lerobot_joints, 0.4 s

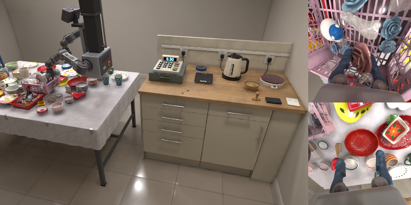R joints 154 2 42 101 34 -55 10, 362 -64 271, 0 0 -100, 0 -100 0, 72. L joints 113 -22 13 57 41 -58 -18, 483 119 104, -4 33 -94, -17 -93 -32, 33. Torso joints 424. Base. Camera -960 1814 1084, 19 -83 -52, -97 -22 0
{"right_j1.pos": 154.0, "right_j2.pos": 2.0, "right_j3.pos": 42.5, "right_j4.pos": 101.1, "right_j5.pos": 34.1, "right_j6.pos": -55.4, "right_j7.pos": 9.8, "right_grip.pos": 100, "left_j1.pos": 112.6, "left_j2.pos": -21.8, "left_j3.pos": 12.9, "left_j4.pos": 57.1, "left_j5.pos": 40.9, "left_j6.pos": -57.9, "left_j7.pos": -18.2, "left_grip.pos": 46, "t1.pos": 423.8, "forward.pos": 0.0, "left.pos": 0.0, "turn_left.pos": 0.0}

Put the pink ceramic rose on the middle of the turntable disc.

{"right_j1.pos": 154.0, "right_j2.pos": 1.9, "right_j3.pos": 42.5, "right_j4.pos": 101.1, "right_j5.pos": 34.1, "right_j6.pos": -55.4, "right_j7.pos": 9.8, "right_grip.pos": 100, "left_j1.pos": 125.9, "left_j2.pos": -22.0, "left_j3.pos": 12.4, "left_j4.pos": 60.1, "left_j5.pos": 41.3, "left_j6.pos": -68.5, "left_j7.pos": -22.4, "left_grip.pos": 0, "t1.pos": 423.8, "forward.pos": 0.0, "left.pos": 0.0, "turn_left.pos": 0.0}
